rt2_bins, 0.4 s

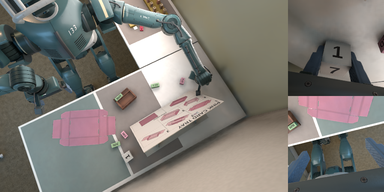R 333 -115 323, 0 0 -100, 0 -100 0, 110. L 455 592 21, -28 29 -92, -74 -67 1, 45. Base. Camera 657 122 1038, -23 12 -97, 44 90 1

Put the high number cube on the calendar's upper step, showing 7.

0 128 128 128 128 128 128 0 128 128 146 128 128 128 164 128 128 128
